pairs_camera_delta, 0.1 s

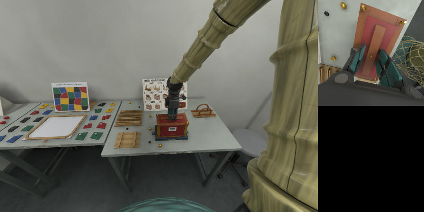R 87 63 704, 1 80 60, 6 60 -80, 40. Base. Camera 648, 0 -80 -60

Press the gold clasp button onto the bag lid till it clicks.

position x=-2 y=-14 z=-10 rotation rx=+0.1 ry=+0.0 rz=+0.0 | base forward=+0 left=+0 turn_left=+0.0
